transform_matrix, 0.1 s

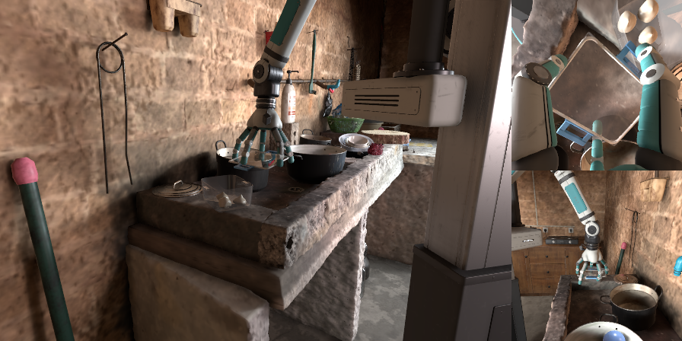R 387 347 161, -8 7 -99, 91 41 -5, 129, tips 0 -78 147, 89 -29 145, 52 71 146, -29 42 146, -89 -29 145. Camera -536 582 350, 95 -22 -23, -22 -97 0
matrix: -0.404 0.911 -0.082 0.387 0.910 0.409 0.071 0.347 0.098 -0.046 -0.994 0.161; gripper: 0.129; thumb: 0.000 -0.078 0.147; index: 0.089 -0.029 0.145; middle: 0.052 0.071 0.146; ring: -0.029 0.042 0.146; little: -0.089 -0.029 0.145

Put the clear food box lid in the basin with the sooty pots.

matrix: -0.467 0.881 -0.075 0.403 0.881 0.471 0.050 0.327 0.079 -0.043 -0.996 0.139; gripper: 0.114; thumb: 0.001 -0.040 0.146; middle: 0.024 0.025 0.148; ring: -0.023 0.036 0.146
